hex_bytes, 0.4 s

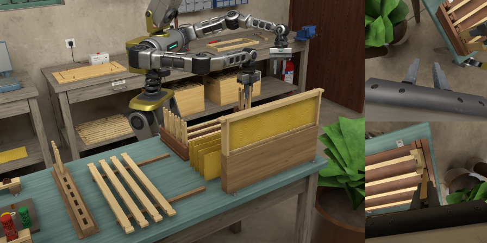R 291 647 1661, 0 100 0, 88 0 48, 9. L 463 561 1744, -8 96 -28, -96 0 28, 30. Base. Camera 801, -3 42 91, 100 6 0

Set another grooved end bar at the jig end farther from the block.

8017FE949800800800FF3800800800800800800B96800800800
